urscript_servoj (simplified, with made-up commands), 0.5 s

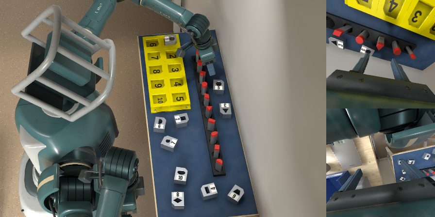R joints 167 76 -107 134 -33 115 -111, 180 -281 304, 0 0 -100, 0 100 0, 110. L joints 109 64 -116 103 -94 69 -135, 498 339 68, 25 2 -97, -10 100 -1, 62. Torso joints 373. Base. Camera 218 -812 1429, 6 58 -81, 99 -11 -1
right: servoj([2.9143, 1.3238, -1.8735, 2.3462, -0.5795, 2.0114, -1.9298])
right: rq_move(0)
left: servoj([1.9043, 1.1086, -2.0193, 1.8004, -1.6363, 1.2098, -2.3486])
left: rq_move(112)
set_torso([0.373])
set_base([0.000, 0.000, 0.0000])

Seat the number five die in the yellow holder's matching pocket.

right: servoj([2.9142, 1.3257, -1.8736, 2.3474, -0.5796, 2.0115, -1.9296])
left: servoj([1.8020, 0.9707, -2.0115, 1.7056, -1.6072, 1.0871, -2.5718])
